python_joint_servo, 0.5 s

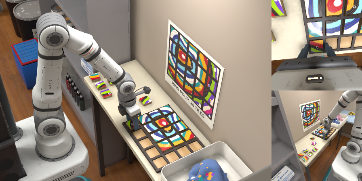R joints 13 5 142 -4 26 -9, 383 -85 829, 11 -6 -99, -2 -100 6, 56. Torso joints 372. Camera -172 -1079 2057, 37 64 -68, 87 -50 0
arm.servo_j([0.235, 0.082, 2.474, -0.076, 0.461, -0.157])
arm.gripper.move(0.056)
torso.move(0.372)

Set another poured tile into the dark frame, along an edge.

arm.servo_j([0.198, 0.026, 2.449, -0.074, 0.545, -0.126])
